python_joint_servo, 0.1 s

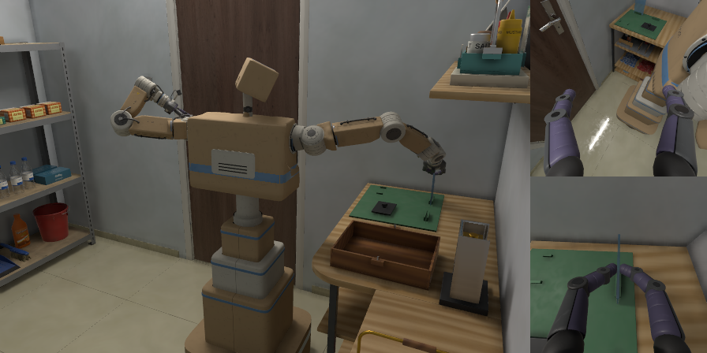R joints -45 114 -16 58 26 24 -142, 484 -715 936, 78 -2 -62, -3 -100 0, 0, tips 0 -9 146, 0 8 147. L joints 89 123 -33 126 -77 75 166, 167 365 1157, 36 -72 -60, -86 -50 7, 126, tips 0 75 146, 0 -74 147. Torso joints 441. Base. Camera -1490 -759 1554, 86 39 -33, 41 -91 -1
right.servo_j([-0.784, 1.981, -0.273, 1.015, 0.448, 0.427, -2.484])
right.gripper.move(0.000)
right.move_thumb(0.000, -0.009, 0.146)
right.move_index(0.000, 0.008, 0.147)
left.servo_j([1.555, 2.152, -0.572, 2.199, -1.338, 1.301, 2.893])
left.gripper.move(0.126)
left.move_thumb(0.000, 0.075, 0.146)
left.move_index(0.000, -0.074, 0.147)
torso.move(0.441)
base.move(0.000, 0.000, 0.000)

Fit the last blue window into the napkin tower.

right.servo_j([-0.745, 1.991, -0.302, 1.024, 0.442, 0.435, -2.478])
right.move_thumb(0.000, 0.017, 0.131)
right.move_index(0.000, -0.028, 0.122)
